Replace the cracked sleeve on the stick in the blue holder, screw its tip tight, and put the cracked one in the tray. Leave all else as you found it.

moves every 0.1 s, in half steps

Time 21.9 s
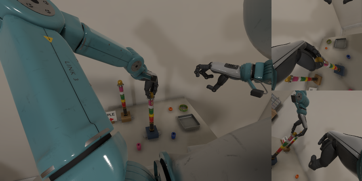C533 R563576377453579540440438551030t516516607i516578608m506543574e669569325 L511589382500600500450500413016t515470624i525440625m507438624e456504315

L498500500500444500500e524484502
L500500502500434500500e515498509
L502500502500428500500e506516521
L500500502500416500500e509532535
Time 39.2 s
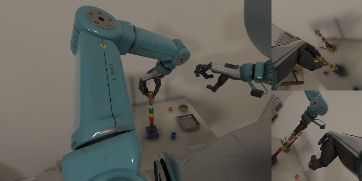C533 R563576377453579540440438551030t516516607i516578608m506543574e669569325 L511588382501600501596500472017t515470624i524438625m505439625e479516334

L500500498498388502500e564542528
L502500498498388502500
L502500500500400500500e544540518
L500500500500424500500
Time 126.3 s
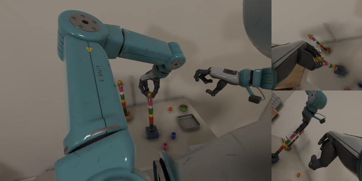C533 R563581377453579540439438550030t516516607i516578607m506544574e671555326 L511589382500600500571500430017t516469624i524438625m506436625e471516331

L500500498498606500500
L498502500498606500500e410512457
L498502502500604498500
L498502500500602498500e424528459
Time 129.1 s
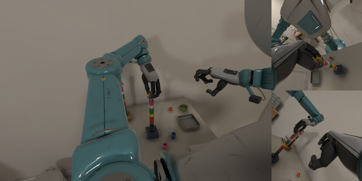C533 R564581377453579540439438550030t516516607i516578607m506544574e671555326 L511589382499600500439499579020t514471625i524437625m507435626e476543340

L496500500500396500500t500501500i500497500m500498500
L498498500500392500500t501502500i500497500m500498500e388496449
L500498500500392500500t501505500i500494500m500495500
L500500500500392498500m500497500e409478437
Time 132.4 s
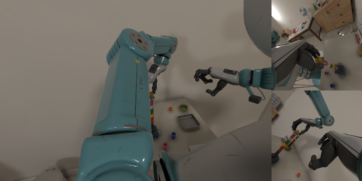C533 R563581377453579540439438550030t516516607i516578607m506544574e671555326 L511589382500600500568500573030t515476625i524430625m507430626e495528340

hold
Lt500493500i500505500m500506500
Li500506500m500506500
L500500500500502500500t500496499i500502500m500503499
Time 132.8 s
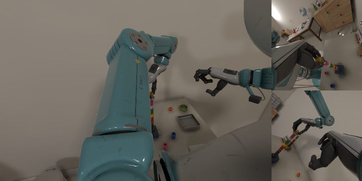C533 R563581377453579540439438550030t516516607i516578607m506544574e671555326 L511589382500600500568500573020t515471625i524436626m507436627e495528340

Lt501488496i499504498m499505497
L500500500500502500500t502480493i498507497m499507496
Lt502478493i498509497m499510496
L500500500502518500500t502480493m500510496
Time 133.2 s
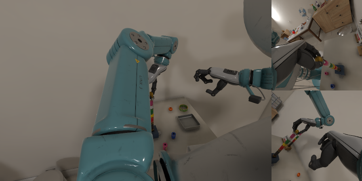C533 R563581377453579540439438550030t516516607i516578607m506544574e671555326 L511589382500600500569500572017t515468624i524436625m506436625e495528340

L500500500502556500500t501485495i499508498m500508497
L500500500500590500500t501487496i499507498m500507497
L498500500500604500500t500486496i499508498
L500500500500606500500t500484495i499509498m500508497
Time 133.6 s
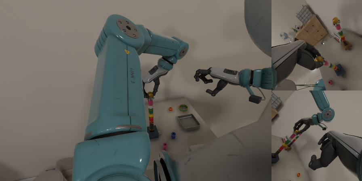C533 R563581377453579540439438550030t516516607i516578607m506544574e671555326 L511589382500600501599500514017t516468624i524436625m506437625e490520337

L500500500500606500500t500482494i498510497m500509497e434474480
L500500500500606498500t500481493m500509496
L498500500500606498500
L498500500500606500500
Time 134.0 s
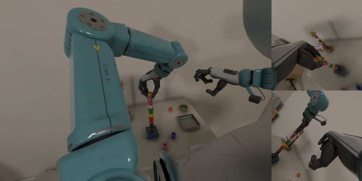C533 R563581377453579540439438550030t516516607i516578607m506544574e671555326 L511589382500600500580500440017t516468624i524436625m506437625e475515332

L500500500500604500500
L500500500500604498500e409504459
L500500500498606498500
L498500500500604500500
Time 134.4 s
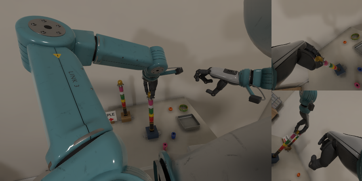C533 R563581377453579540439438550030t516516607i516578607m506544574e671555326 L511589382500600499515499401017t516468624i524436625m506437625e456516324

L498500500500600498500e427526459
L498500500498596498500
L500500502500586498500
L500500504500578498500
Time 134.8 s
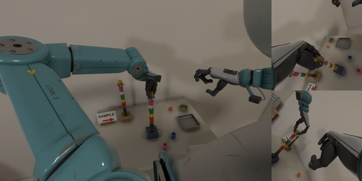C533 R563581377453579540439438550030t516516607i516578607m506544574e671555326 L511589382500600500456500410017t516468624i524436625m506437625e444522317

L498500502498576498500
L500500502498578500500t499481494m500509497
L500500500500580500500
L500500500500588500500
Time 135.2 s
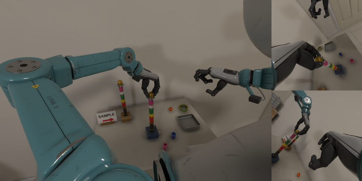C533 R563581377453579540439438550030t516516607i516578607m506544574e671555326 L511589382499600499411499454017t515468624i524436625m506437625e441533319

L500500500500598500500
L500500500500606498500
L500500500500608498500e573522557
L502500500500608500500
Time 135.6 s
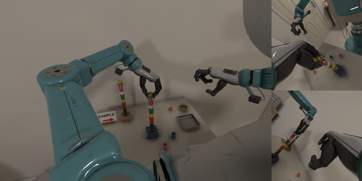C533 R563581377453579540439438550030t516516607i516578607m506544574e671555326 L510589382500600499402501518017t515468624i524436625m506437626e451542330

L502500500502608502500
L502500500502606502500
L500500500502606502500
L500500498500580502500
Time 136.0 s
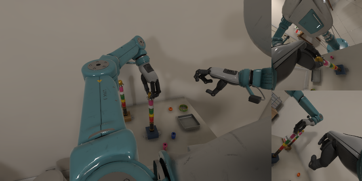C533 R563581377453579540439438550030t516516607i516578607m506544574e671555326 L511589382502600500449501586017t515468624i524436625m506436626e473544340

L502500498500538504500
hold
Lt499484495i499508498m500508497
Lt499488496i499506498m500507497
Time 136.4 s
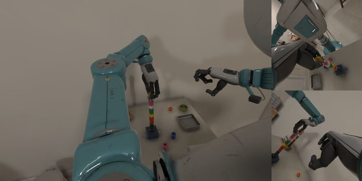C533 R563581377453579540439438550030t516516607i516578607m506544574e671555326 L511589382500600500457500590017t514468624i524436625m506436626e479544341

L500498502t500494498i500503499m500503499
Lt501500500i499500500m500501500
L498498500500474500500t501500500i500499500m500499500e471492493
L498500500500432502500t500501500i500498500m500498500
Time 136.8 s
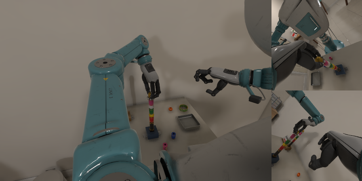C533 R564581377453579540439438550030t516516607i516578607m506544574e671555326 L511589382499600500445500584020t514470625i524435625m506435626e477543341

L496500500500402502500t500501500i500498500m500497500
L498498500500392500500t500503500i500497500m500496500e382490449
L500498500500390498500t500506500i500495500m500496500
L500500500500390498500t501505500i500497500
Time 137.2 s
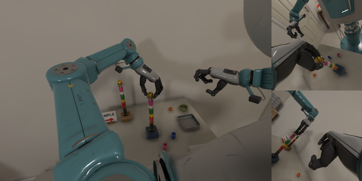C533 R563581377453579540439438550030t516516607i516578607m506544574e671555326 L511589382498600500402498522029t514474625i524430625m506431626e455542332

L500500500500392498500i500499500e418474436
L500500500500392498500i500501500
L500498498500398498500
L500498498502410498500e481438462
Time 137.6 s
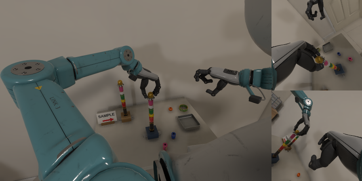C533 R563581377453579540439438550030t516516607i516578607m506544574e671555326 L510589382499600499414499449031t515476625i524431625m506430626e442535321

L500498500502418498500
L500500500500422498500
L502500498500424500500e514466497
L500500500500420500500e509498509
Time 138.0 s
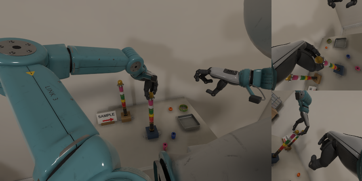C533 R563581377453579540439438550030t516516607i516578607m506544574e671555326 L511589382499600499454499411031t515476625i524431625m506430626e443523317

L500500502500408500500
L500500502500398500500
L502498502502394500500
L502498502502392502500
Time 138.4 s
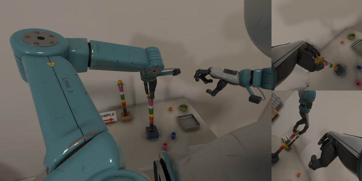C533 R563581377453579540439438550030t516516607i516578607m506544574e671555326 L511589382501600500526499403031t515476625i524431625m506430626e452521323

L500500500500392502500
L500500498500392502500e592490543
L500500498498392502500e593494537
L502500498498392502500e589504532
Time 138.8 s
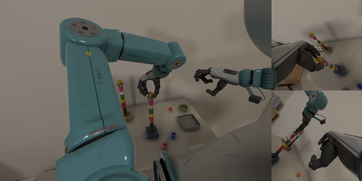C533 R563581377453579540439438550030t516516607i516578607m506544574e671555326 L510589382501600500587499450031t515476625i524431625m506430626e470519332

L502500498500392500500
L502500500500394502500e572528527
L500500500498394502500
L502502500500400500500e552534519
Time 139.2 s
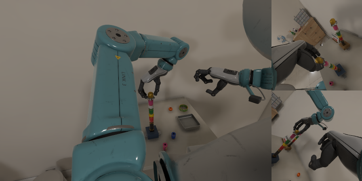C533 R563581377453579540439438550030t516516607i516578607m506544574e671556326 L511589382500600500599500517031t515476625i524431625m506430626e485524338

L500502500500420500500e541520510
L500500500500440500500
L500500498500448500500e523514508
Re500502500 L500502500500452500500e530500501
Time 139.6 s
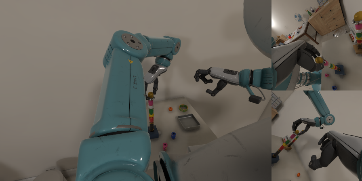C533 R563582377453579540439438550030t516516607i516578607m506544574e671555326 L511590382500600500575500567031t515476625i524431625m506430626e492529340

L500500502500470500500
L502496500500488500500e514494499
L500500498
hold
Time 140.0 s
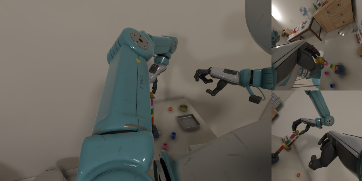C533 R563581377453579540439438550030t516516607i516578607m506544574e671555326 L511589382500600500568500574031t515476625i524431625m506430626e495527339

Lt500497500i500503500m500503500
Lt500494500i500505500m500506500
Lt500494500i500505500
Lt500494500i500506500m500506500
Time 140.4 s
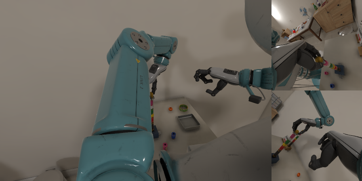C533 R563581377453579540439438550030t516516607i516578607m506544574e671555326 L511589382500600500568500573022t515472625i524435626m506435626e495528339

Lt500499500i500506500m500506500
Lt500497499i500502500m500502499
Lt500492498i499502499m500502498
Lt501488497m500502498
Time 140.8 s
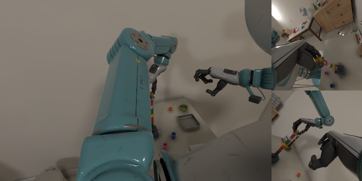C533 R563581377453579540439438550030t516516607i516578607m506544574e671555326 L511589382500600500568500573020t515472625i524437626m506437626e495527339

Lt501490497i499503498
Li499505498m500505498
Lm500506498
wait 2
Lt501488497i499506499m500506498
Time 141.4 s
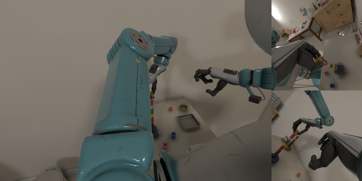C533 R563581377453579540439438550030t516516607i516578607m506544574e671555326 L511589382500600500568500573019t515471624i524437625m506437625e495528339

L500500500500508500500t502478493i499511497m500510496
L500500500500546500500t503468488i498516495m499515494
L500500500502586500500t503469487m499515493
L500500500502604500500t503472489i497515495m499513494
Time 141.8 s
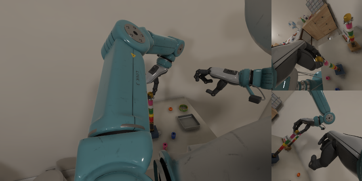C533 R563581377453579540439438550030t516516607i516578607m506544574e671555326 L511589382500600501592500539016t516469624i525437626m506439625e493523338

L498500500500608500500t503471488m500513494
L498500500498608500500t503470488i497517494m500514494e436468478
L500500500500608500500e415492482
L500500500500606498500
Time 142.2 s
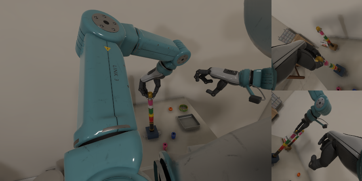C533 R563581377453579540439438550030t516516607i516578607m506544574e671556326 L511589382500600500592500461016t516469624i525437626m506439625e480517334

L500500500500606498500
L500500500500608498500
L500500500500608500500
L498500500500608500500
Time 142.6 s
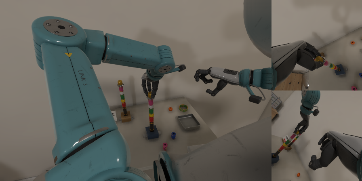C533 R563581377453579540439438550030t516516607i516578607m506544574e671556326 L511589382500600500537500407016t516469624i525437626m506439625e461517327

L498502500500606498500e414522454
L498502500498602498500
L498500500498596498500
L498500502500588498500
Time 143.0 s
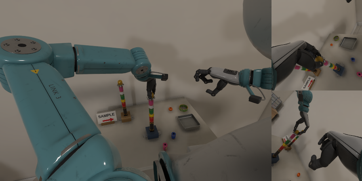C533 R563581377453579540439438550030t516516607i516578607m506544574e671556326 L511589381500600499473499404016t516469624i525437626m506439625e445522319

L500502504500582498500
L500500502500580500500
Re500498500 L500500502500582500500e487568513
L500500502498584500500e496590524
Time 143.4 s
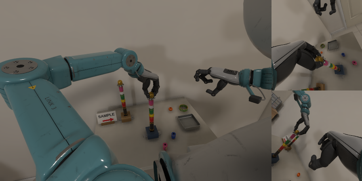C533 R563581377453579540439438550030t516516607i516578607m506544574e671555326 L511589382500600500419500441016t516469624i525437626m506439625e440533318

L498500500498590500500
L500500500500600500500
L502500500500608498500
L502500500500610498500
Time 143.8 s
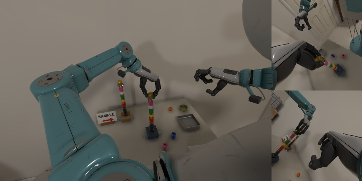C533 R563581377453579540439438550030t516516607i516578607m506544574e671555326 L511590382500600499400500500016t518469624i525437626m506440625e447545327

L500500500502610500500e597504563
L500500498502610500500t499470487i496518493m500511494e607488556
L502498498502590502500
L502498498500550502500t494471488m500509495
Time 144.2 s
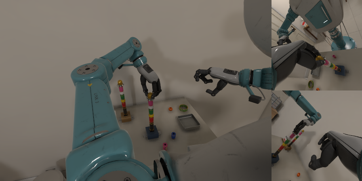C533 R563581377453579540439438550030t516516607i516578607m506544574e671555326 L511590382501600500427501568014t523467624i524435626m506441625e467546338

hold
Lt492472488i497520492
hold
hold
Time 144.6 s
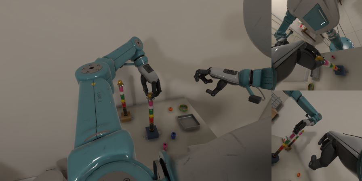C533 R563581377453579540439438550030t516516607i516578607m506544574e671555326 L511590382500600499431501573014t521467624i525436626m506441625e469545339

Lt492472488i496519493
L498498500
hold
L500498502t496473488m500513494
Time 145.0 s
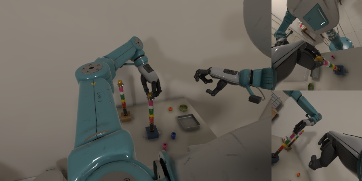C533 R563581377453579540439438550030t516516607i516578607m506544574e671555326 L511590382500600499431500573015t516467624i526436626m506439625e469545339

hold
L500498500
L500498498502504500500
L500498498502522500500
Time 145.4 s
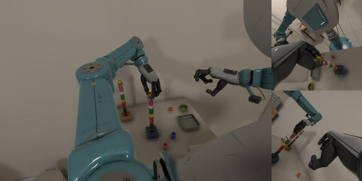C533 R563581377453579540439438550030t516516607i516578607m506544574e671555326 L511590382500600500433500575015t515467624i526437625m506439625e469545339

L500498500500544500500
L502498500500554502500e565490516
L502498498500554502500e561474512
L500498498500538500500
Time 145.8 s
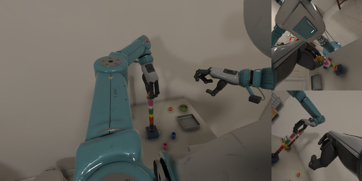C533 R563581377453579540439438550030t516516607i516578607m506544574e671555326 L511590382500600500461500592014t517468624i525436626m506440625e481543342

L498498500500516500500
Lm500510495
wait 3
Lt496484495i497511497m500506498
Lt500499500i500501500m500501500
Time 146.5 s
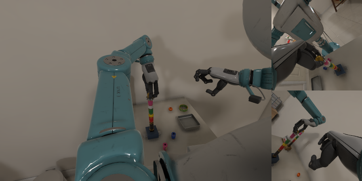C533 R563581377453579540439438550030t516516607i516578607m506544574e671555326 L511590382500600500466500594014t518468624i525436626m505441625e483542342

Lt500501500i500499500m500499500
Lt499501500i500499500m500498500
Lt499501500i500499500m500497500
Lt499502500i500498500m500497500
